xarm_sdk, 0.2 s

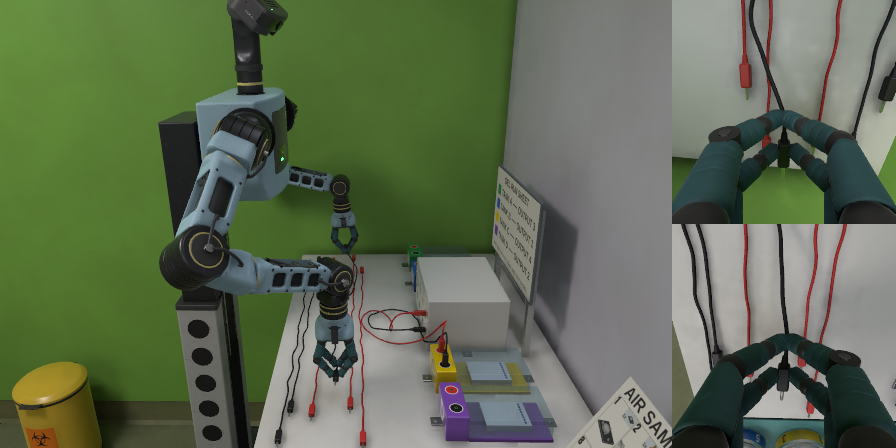R 255 -286 77, 1 1 -100, 100 7 1, 0, tips 19 -2 131, 19 7 131, -19 11 131, -19 -11 131. L 251 406 71, 6 -3 -100, -100 -7 -6, 0, tips 18 4 130, 19 -6 131, -19 -11 130, -19 11 131. Base. Camera 323 -1250 763, -6 94 -34, 100 5 -2
right.set_servo_cartesian([254.8, -286.3, 77.1, 179.4, -0.4, 94.2])
right.set_gripper_position(0)
right.move_thumb(18.8, -2.2, 130.7)
right.move_index(18.6, 7.1, 131.3)
right.move_middle(-18.6, 10.5, 130.8)
right.move_ring(-18.6, -11.5, 130.6)
left.set_servo_cartesian([251.1, 405.7, 71.5, -176.5, -1.9, -86.1])
left.set_gripper_position(0)
left.move_thumb(18.2, 3.6, 130.1)
left.move_index(18.6, -6.0, 131.2)
left.move_middle(-18.6, -10.9, 130.3)
left.move_ring(-18.6, 11.0, 130.8)
base.move(0.0, 0.0, 0.0)

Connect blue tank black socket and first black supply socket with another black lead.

right.set_servo_cartesian([270.0, -233.0, 103.2, 177.9, -1.5, 102.8])
right.move_thumb(18.6, 30.1, 105.4)
right.move_index(18.6, -37.7, 89.3)
right.move_middle(-18.6, -33.9, 91.9)
right.move_ring(-18.6, 32.5, 93.8)
left.set_servo_cartesian([264.3, 401.5, 90.9, -169.0, -7.7, -79.4])
left.move_thumb(18.5, -28.0, 106.0)
left.move_index(18.6, 38.7, 88.4)
left.move_middle(-18.6, 32.8, 93.0)
left.move_ring(-18.6, -33.6, 91.8)
base.move(-0.1, 0.0, 0.0)
